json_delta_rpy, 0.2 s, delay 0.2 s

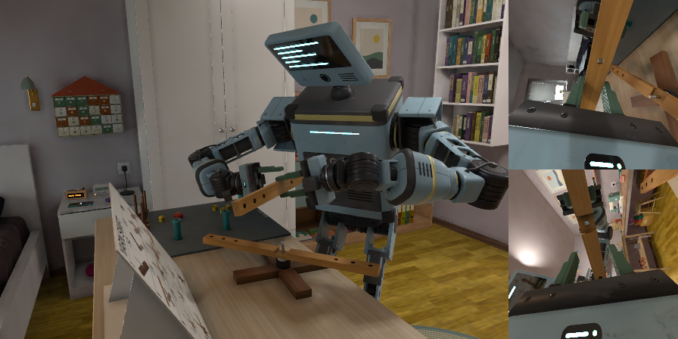R 443 -44 218, -1 99 16, 0 16 -99, 56. L 531 15 231, 2 -96 -27, -1 27 -96, 32. Base. Camera 1341 469 482, -81 -54 -22, -55 84 -3

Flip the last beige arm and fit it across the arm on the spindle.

{"right": {"position": {"x": 4.2, "y": -49.1, "z": -8.5}, "rotation": {"roll": -12.3, "pitch": 0.1, "yaw": 1.5}}, "left": {"position": {"x": 2.6, "y": 0.7, "z": -3.6}, "rotation": {"roll": 2.0, "pitch": 0.2, "yaw": 0.0}, "grip": 0.21}}
